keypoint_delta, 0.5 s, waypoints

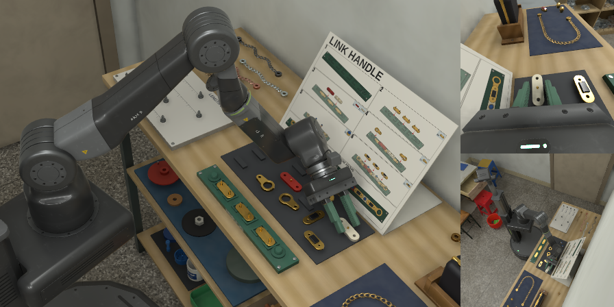R 272 1101 914, 40 56 -72, -87 0 -49, 31. Base. Camera 1972, 0 69 72, 100 0 0

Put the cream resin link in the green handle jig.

R500499500472501485526501515
